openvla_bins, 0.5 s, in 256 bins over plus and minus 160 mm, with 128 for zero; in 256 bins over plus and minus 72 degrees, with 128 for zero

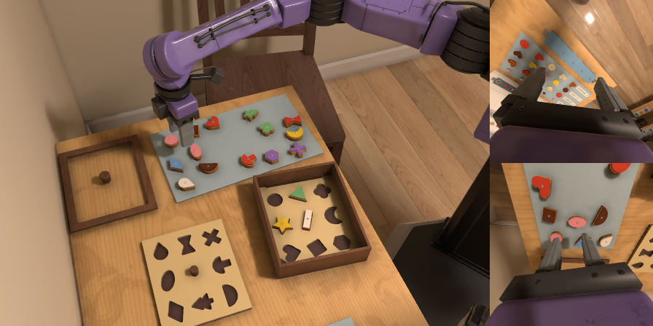R -134 -64 1078, 1 61 79, 55 66 -51, 39. L 318 254 643, 0 61 79, 80 47 -36, 94. Base. Camera 1694, 0 -61 -80

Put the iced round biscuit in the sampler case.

111 127 152 128 128 127 105 128 128 128 128 128 128 255 128 128 128
